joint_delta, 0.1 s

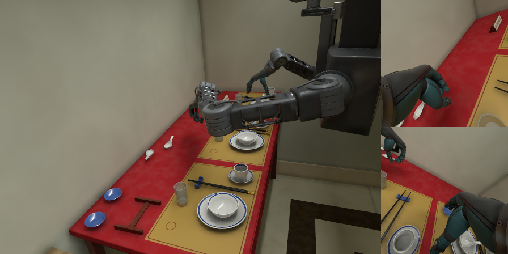R joints 36 52 -29 133 43 -98 50, 470 -222 937, 0 0 -100, 100 0 0, 96, tips 15 -12 123, 21 106 124, 4 106 125, -13 107 122. L joints 79 35 -84 89 57 -60 45, 647 100 869, -2 -3 -100, -97 26 1, 13, tips 15 -33 125, 23 -61 125, 6 -61 125, -10 -40 66. Torso joints 253. Base. Camera -118 1067 1435, 59 -68 -44, -79 -61 -11

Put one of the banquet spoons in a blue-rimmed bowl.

Rt500500500 L494496506452470487557499t500500500i500501501m500501501r500499499 B500500500
